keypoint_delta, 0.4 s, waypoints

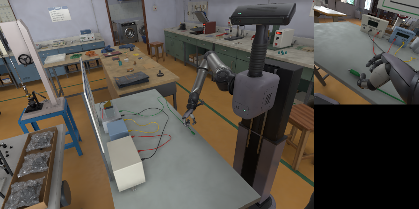R 147 743 993, 23 83 -51, -91 0 -41, 13, tips 14 21 90, 14 57 91, 5 36 62, -8 34 55. Base. Camera 1606, -5 49 87, 100 10 0

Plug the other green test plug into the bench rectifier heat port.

R507543476505501503497502499t500500500i500500500m500500500r500500500 B500500500
